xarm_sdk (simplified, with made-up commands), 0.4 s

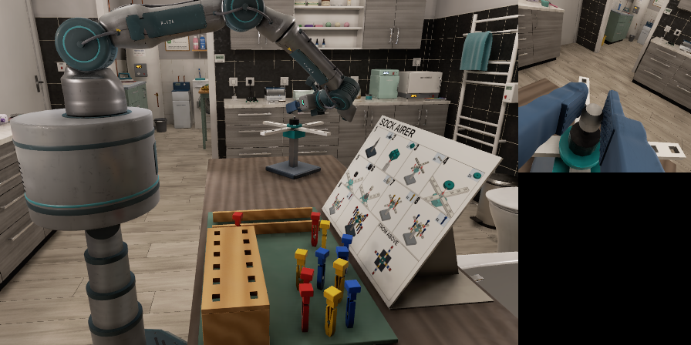R 687 31 237, -6 96 -28, 100 7 0, 20. Base. Camera -20 -1060 413, 43 85 -31, 89 -46 -1
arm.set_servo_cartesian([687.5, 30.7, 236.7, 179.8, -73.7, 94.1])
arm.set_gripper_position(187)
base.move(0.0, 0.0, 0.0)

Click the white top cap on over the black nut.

arm.set_servo_cartesian([686.7, 29.3, 225.8, 178.9, -74.1, 94.9])
arm.set_gripper_position(0)
